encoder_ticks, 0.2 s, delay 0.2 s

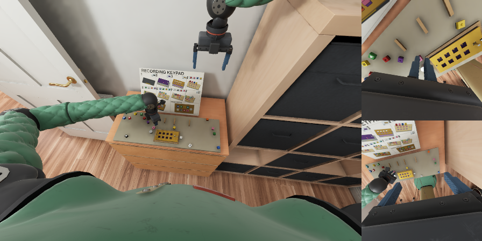R joints 127 30 -126 120 113 -63 74, 637 -60 461, 0 0 -100, 0 -100 0, 110. L joints 47 53 -77 119 56 -83 14, 572 217 73, -1 0 -100, -79 -62 0, 13. Torso joints 839. Camera 133 9 804, 54 5 -84, 10 -100 0
3496,2392,620,3410,3329,1326,2891,110,2577,2649,1167,3406,2689,1102,2205,13,839

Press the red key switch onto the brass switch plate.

3496,2392,620,3410,3328,1326,2891,110,2545,2687,1246,3337,2722,1122,2444,13,839
